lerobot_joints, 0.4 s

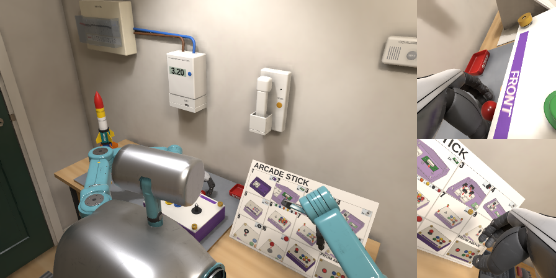R joints 152 80 -98 132 86 -97 64, 444 -344 203, 0 0 -100, 96 -26 0, 25, tips 15 27 124, 24 67 126, 6 67 125. L joints 108 58 -92 108 84 -53 11, 576 206 33, 0 0 -100, -75 66 0, 44, tips 15 -17 125, 24 -76 126, 6 -77 125. Torso joints 152. Base. Camera -229 -458 842, 70 54 -46, 61 -79 -1
{"right_j1.pos": 151.9, "right_j2.pos": 79.8, "right_j3.pos": -98.2, "right_j4.pos": 131.8, "right_j5.pos": 86.1, "right_j6.pos": -96.8, "right_j7.pos": 63.9, "right_grip.pos": 26, "right_thumb_x.pos": 14.7, "right_thumb_y.pos": 27.1, "right_thumb_z.pos": 124.4, "right_index_x.pos": 23.9, "right_index_y.pos": 66.7, "right_index_z.pos": 125.8, "right_middle_x.pos": 6.1, "right_middle_y.pos": 67.1, "right_middle_z.pos": 125.2, "left_j1.pos": 107.8, "left_j2.pos": 57.8, "left_j3.pos": -91.9, "left_j4.pos": 107.6, "left_j5.pos": 84.0, "left_j6.pos": -52.5, "left_j7.pos": 10.8, "left_grip.pos": 46, "left_thumb_x.pos": 14.6, "left_thumb_y.pos": -17.3, "left_thumb_z.pos": 124.5, "left_index_x.pos": 24.1, "left_index_y.pos": -76.1, "left_index_z.pos": 125.7, "left_middle_x.pos": 6.1, "left_middle_y.pos": -76.7, "left_middle_z.pos": 125.3, "t1.pos": 152.2, "forward.pos": 0.0, "left.pos": 0.0, "turn_left.pos": 0.0}

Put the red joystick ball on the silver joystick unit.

{"right_j1.pos": 151.8, "right_j2.pos": 79.8, "right_j3.pos": -98.2, "right_j4.pos": 131.8, "right_j5.pos": 86.1, "right_j6.pos": -96.8, "right_j7.pos": 63.9, "right_grip.pos": 26, "right_thumb_x.pos": 14.9, "right_thumb_y.pos": 27.2, "right_thumb_z.pos": 124.4, "right_index_x.pos": 23.9, "right_index_y.pos": 66.6, "right_index_z.pos": 125.8, "right_middle_x.pos": 6.1, "right_middle_y.pos": 67.3, "right_middle_z.pos": 125.5, "left_j1.pos": 107.9, "left_j2.pos": 57.8, "left_j3.pos": -91.9, "left_j4.pos": 107.6, "left_j5.pos": 83.9, "left_j6.pos": -52.5, "left_j7.pos": 10.8, "left_grip.pos": 33, "left_thumb_x.pos": 15.4, "left_thumb_y.pos": -24.3, "left_thumb_z.pos": 124.5, "left_index_x.pos": 24.1, "left_index_y.pos": -68.1, "left_index_z.pos": 125.7, "left_middle_x.pos": 6.1, "left_middle_y.pos": -70.4, "left_middle_z.pos": 125.3, "t1.pos": 152.2, "forward.pos": 0.0, "left.pos": 0.0, "turn_left.pos": 0.0}
